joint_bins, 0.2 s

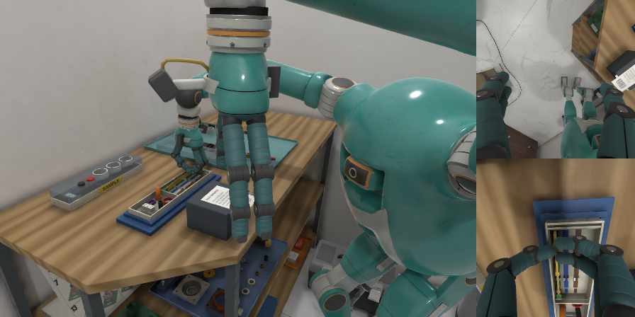R joints 115 78 -85 102 96 -82 -90, 536 -275 35, 3 -4 -100, -75 66 -5, 0, tips 0 -9 130, 12 7 131, -12 7 131. L joints 156 75 -102 83 -59 103 -51, 522 263 288, 0 0 -100, 0 -100 0, 126, tips 0 75 145, 12 -74 147, -12 -74 147. Torso joints 354. Base. Camera 593 555 462, -22 -88 -42, -97 23 3

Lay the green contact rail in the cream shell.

128 128 128 128 128 128 128 0 128 121 133 128 133 131 128 133 132 128 128 128 128 128 128 128 255 128 128 128 128 128 128 128 128 128 128 128 128 128
